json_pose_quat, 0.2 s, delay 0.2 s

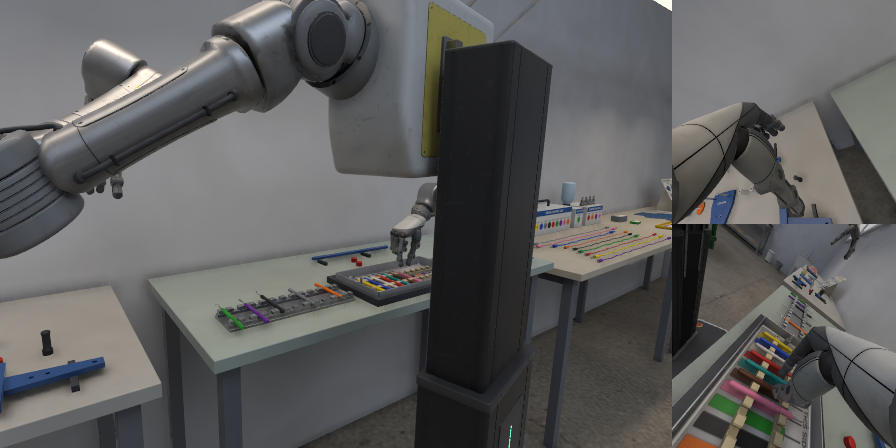R 275 -412 921, 2 7 -100, 28 96 7, 5, tips 16 36 134, 17 66 136, 7 48 73, -11 44 66. L 500 336 1175, 0 0 -100, -100 0 0, 104, tips 9 10 133, 25 -112 135, 6 -113 135, -11 -113 131. Base. Camera -341 658 1261, 63 -75 -18, -77 -64 2
{"right": {"position": [0.275, -0.412, 0.921], "rotation": [0.003, 0.143, 0.989, 0.036], "gripper": 0.005, "thumb": [0.016, 0.036, 0.134], "index": [0.017, 0.066, 0.136], "middle": [0.007, 0.048, 0.073], "ring": [-0.011, 0.044, 0.066]}, "left": {"position": [0.500, 0.336, 1.175], "rotation": [0.001, 0.707, -0.707, -0.001], "gripper": 0.104, "thumb": [0.009, 0.010, 0.133], "index": [0.025, -0.112, 0.135], "middle": [0.006, -0.113, 0.135], "ring": [-0.011, -0.113, 0.131]}, "base": [0.000, 0.000, 0.000]}

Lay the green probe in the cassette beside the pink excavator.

{"right": {"position": [0.301, -0.315, 0.924], "rotation": [0.002, 0.139, 0.990, 0.036], "index": [0.017, 0.065, 0.136], "middle": [0.007, 0.048, 0.076], "ring": [-0.011, 0.044, 0.071]}, "left": {"position": [0.501, 0.336, 1.174], "rotation": [0.001, 0.707, -0.707, 0.000]}}
